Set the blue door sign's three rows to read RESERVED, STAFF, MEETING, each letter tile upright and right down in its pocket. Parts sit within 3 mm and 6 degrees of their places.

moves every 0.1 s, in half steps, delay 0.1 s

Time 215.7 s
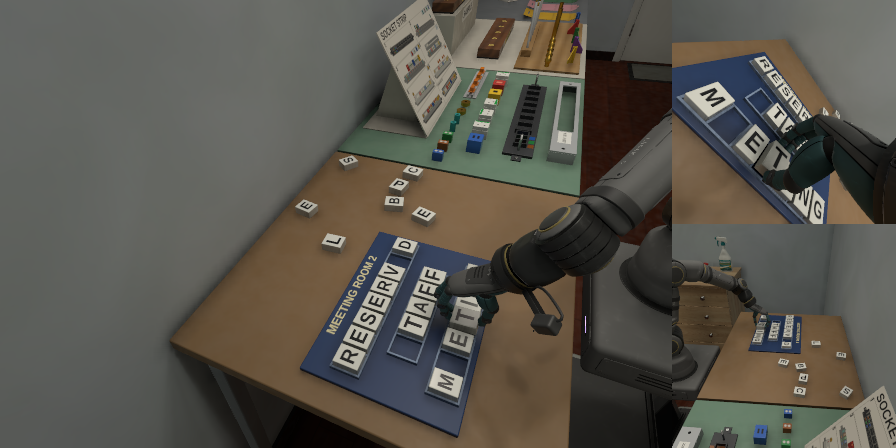C541 R539630344510599505411507545034t513516604i518563605m504564605e621547366

R501510504498498500500
R496512503
R492508501498498502500t503527492m500490498
R496504501497498509500
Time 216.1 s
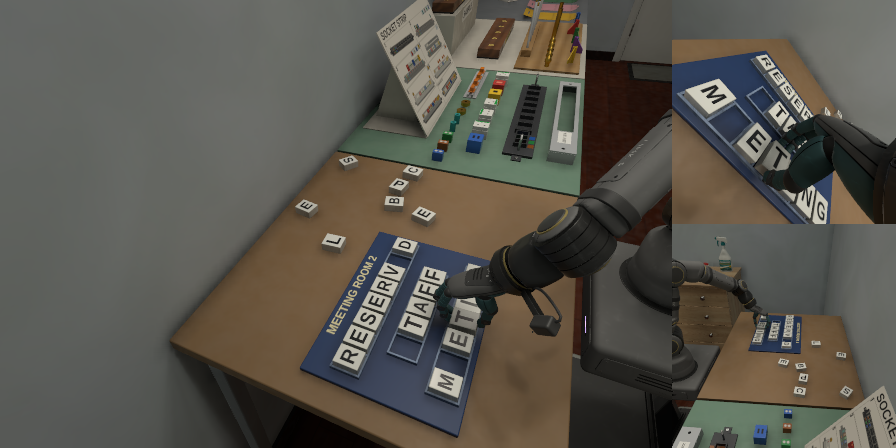C541 R539632344510599504411507544034t513516604i518563605m504564605e621547366

R500504502494500513500
R505508503492500515500
R505512505492500513500
R505514503495500509500
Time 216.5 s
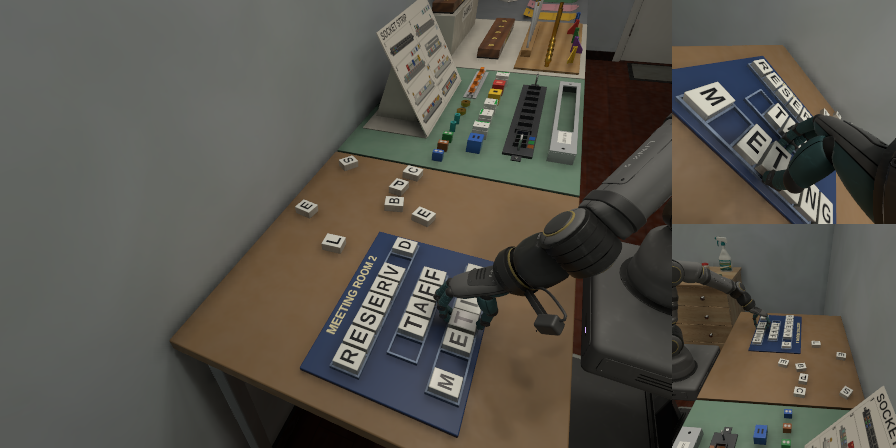C541 R539632344503600501410502544034t513516604i518562605m503563605e623546366

R502514502
hold
R500508502
hold
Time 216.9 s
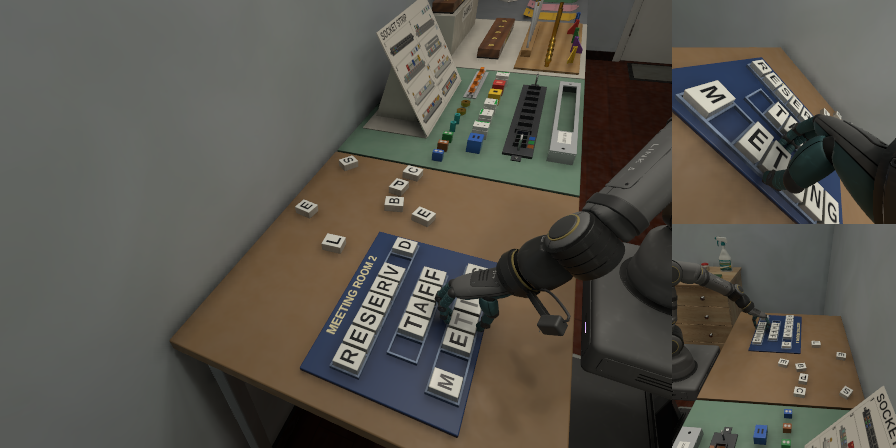C541 R539634344499600500410499544034t513516604i518562605m503563605e624546366

hold
R500504502t501514498i499492499m500495499
R500500502t499500500i500499500m500499500
Rt500499500i500501500m500501500
Rt500499500i500501500m500502500
Rt500499500i500502500m500502500
Rt500498500i500502500m500503500
R500498502t500494500i500505500m500504500
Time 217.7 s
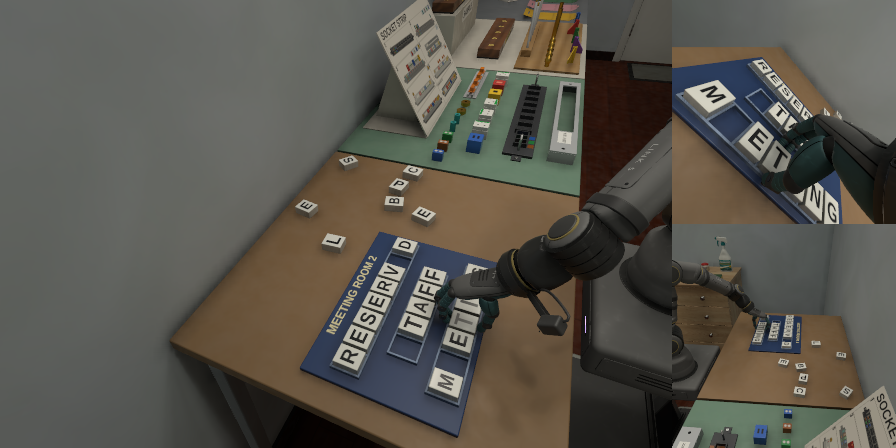C541 R539634344500600500410500544039t513513605i518565605m503566605e624546366

R500498502t500496500m500502500
R500496502m500501500
R500486502t500497500i500503500m500503500
R501474504t500498500i500502500
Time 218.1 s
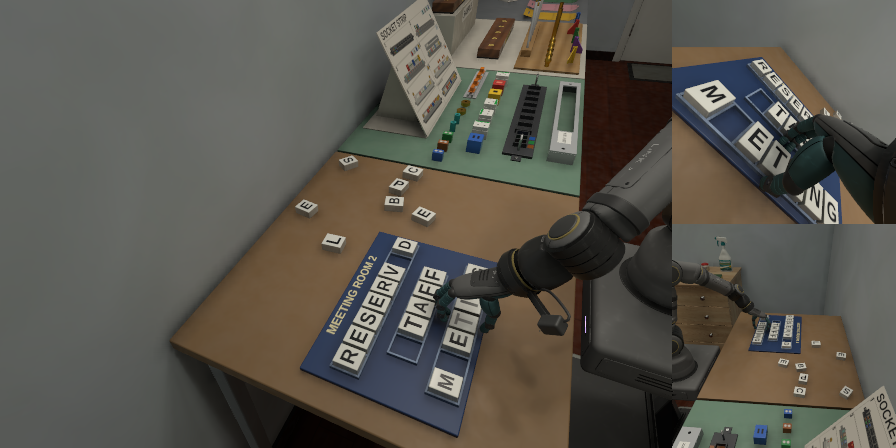C541 R540633344500600500410500544047t513509605i518570605m503568605e624546366

R498462514
R497458531500502500500
R495468572500508500500
R493482610500512500500
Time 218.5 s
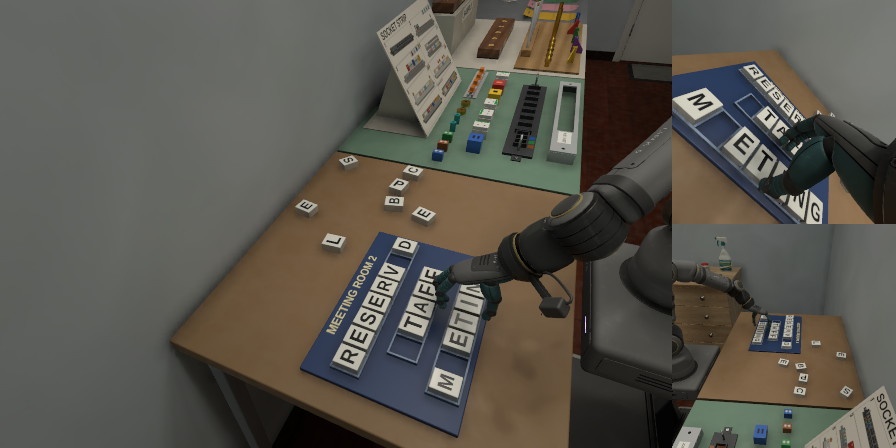C541 R539627347500600500410500544051t513508605i518571605m503571605e628545367

R492494641500516500500
R490498653500516500500
R491498659500518500500
R491500661500518500500
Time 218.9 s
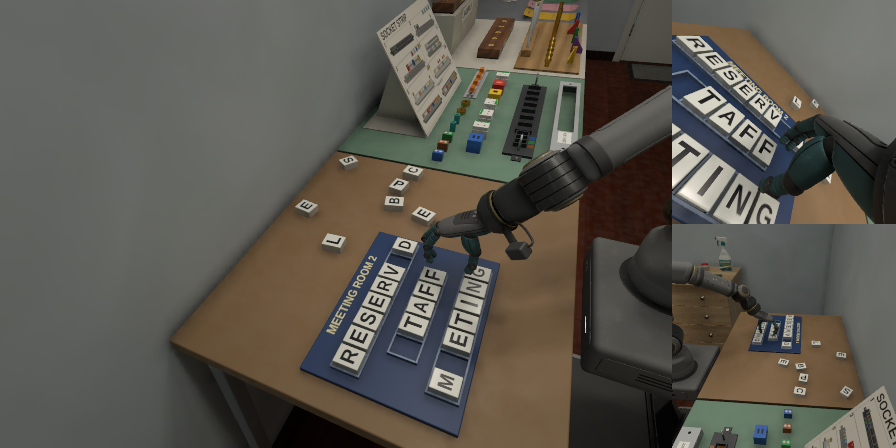C541 R538626371500600500415500553051t513508605i518571605m503571605e632545369

R491506659502518500500
R492514655502516500500
R493518637502516500500
R494520614500512500500
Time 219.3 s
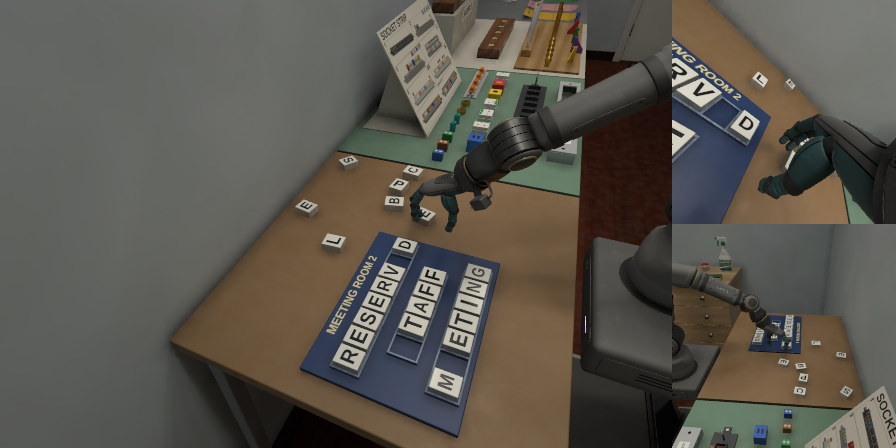C541 R536627399500600500421500561051t513508605i518571605m503571605e628545372

R496514576500508500500
R497508545
R499502518502502502500
hold
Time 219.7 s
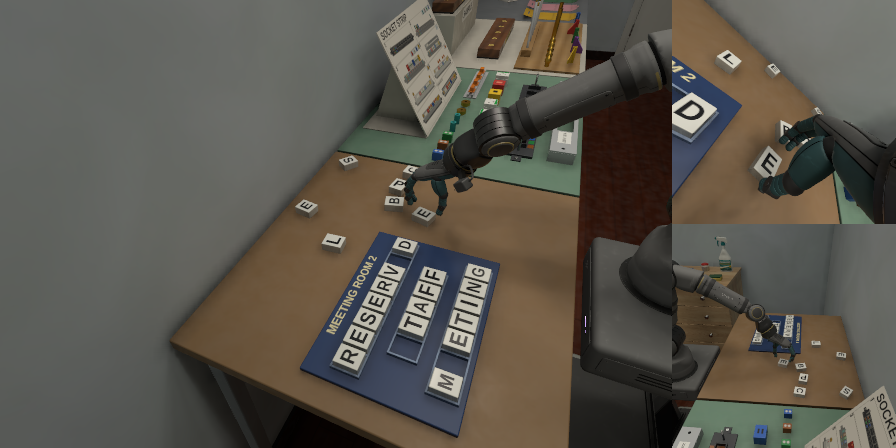C541 R536630412500600500424500565051t513508605i518571605m503571605e623546376

hold
hold
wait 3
R500500500
hold
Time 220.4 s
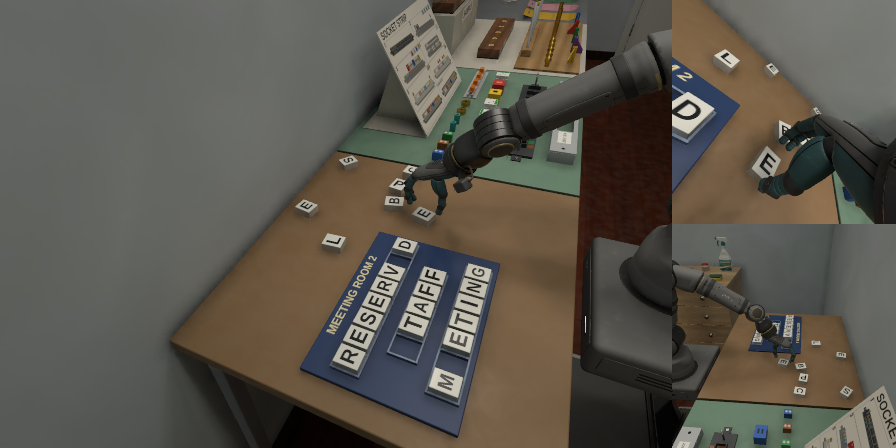C541 R536630413500600501424499565051t513508605i518571605m503571605e623546376

hold
R498512500
R498524500
R498532502
R500528502t500503500i500497500m500497500
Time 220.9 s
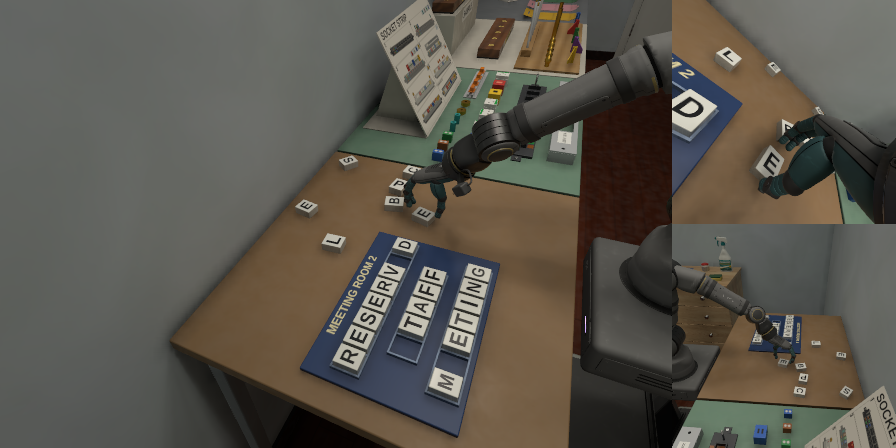C541 R535632412500600501424499565051t513508605i518571605m503571605e622547376

R500518502t500508500i500491500m500492500
Rt500512500i500488500m500488500
R500504502t500505500i500497500m500498500
Rt501516497i499491499m500496499
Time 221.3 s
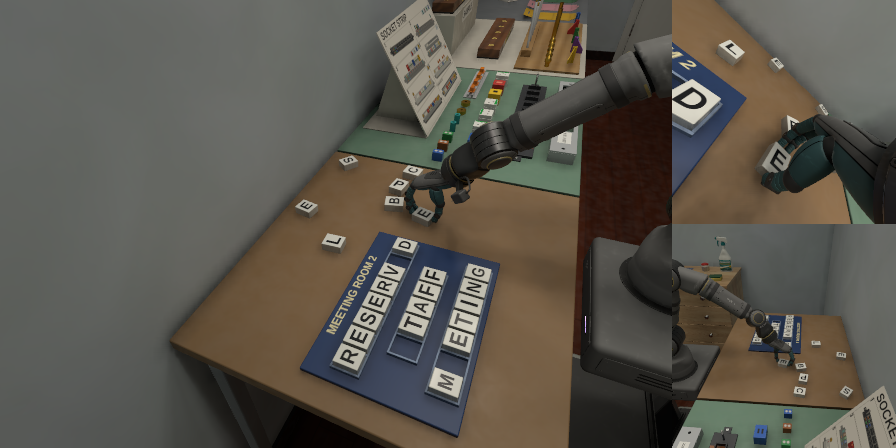C541 R535635412500600501424499565037t513514605i518563605m503563606e620547376

Rt503529491i499483495m500492497
R500500500t503534487i499477493m500488496
hold
Rt503534487i499475492m501486496
hold
R500498502t503532488i500477493m501487496
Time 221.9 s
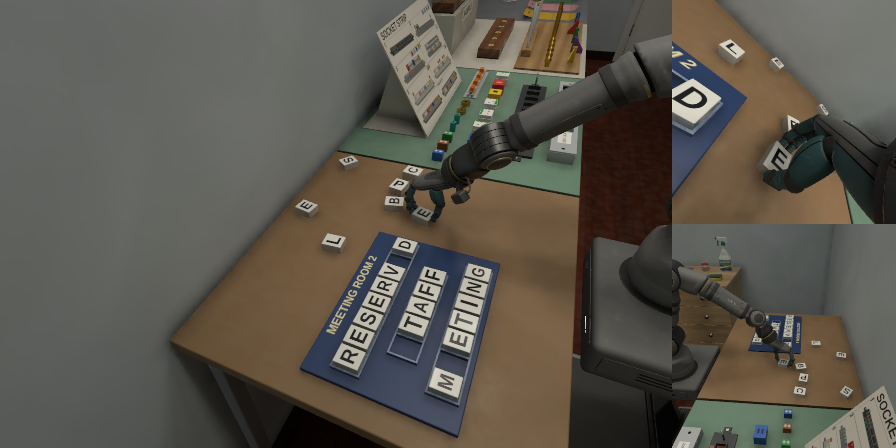C541 R535636412500600501424499565034t512517604i517563605m503564605e620547376

R500488502t503530490i500478494m500488497
R500474500t503528491i500480495m500489497
R494462491500498498500t503527491i499481495m500490497
R486456476500494498500t502525493i499482496
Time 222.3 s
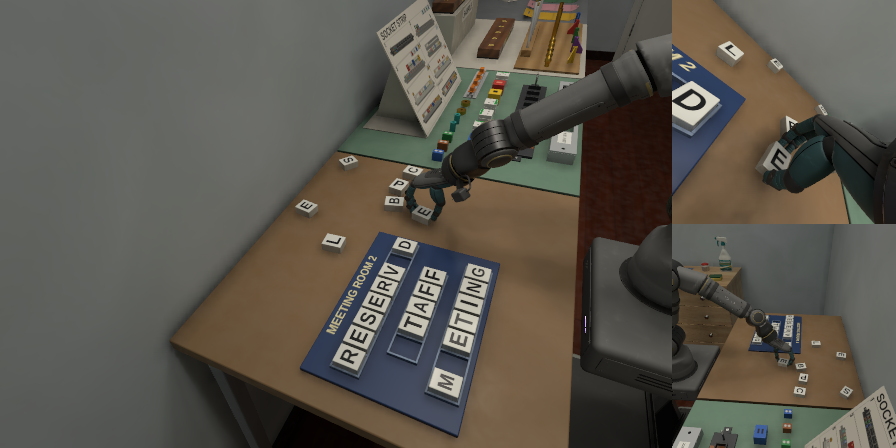C541 R535634412500600501424499565034t512517604i518563605m503563605e621547376

R469458444501488494500t502524493i499483496m500491498
R453462410501480492500
R441474386502474489500t502523494i499484496
R436486377502472489500
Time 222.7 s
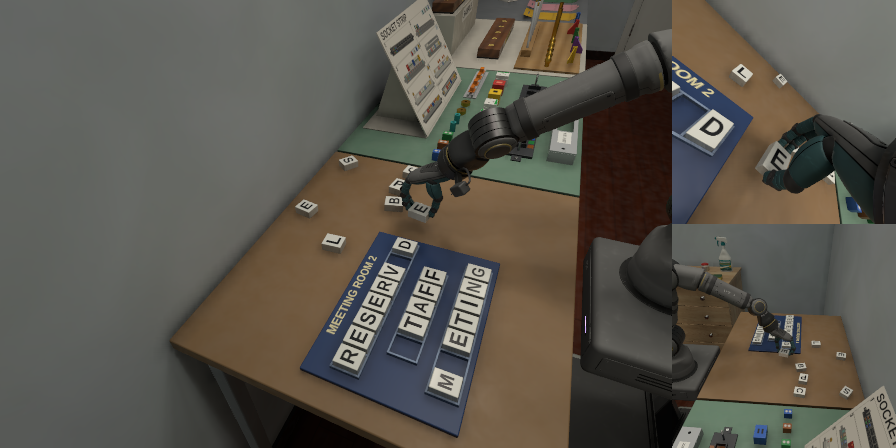C541 R531626404503600501420501560034t512516604i518563605m503564605e622547375

R441502386502474489500
R451516407503478491500t502524493
R468522438501484496500
R482524466502490498500t502525493i499483496
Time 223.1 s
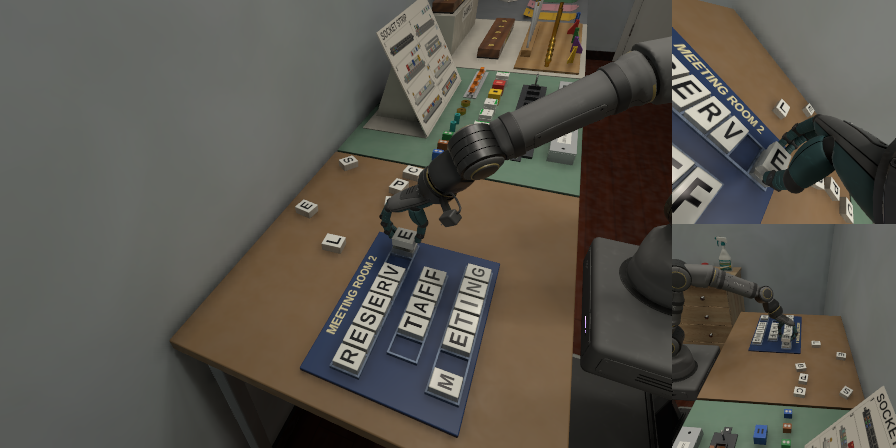C541 R521626383509600504412506547034t512516604i518563605m503563605e614549373

R492518487t503527492i499482495m501490497
R497516496
hold
Rm500490497
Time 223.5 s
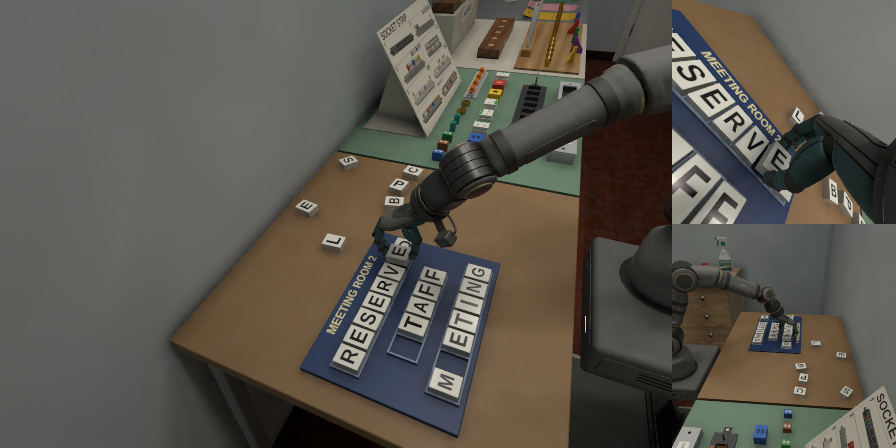C541 R518630379510599505410507543034t513516604i518563605m504563605e611551372

hold
hold
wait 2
R501498504
hold
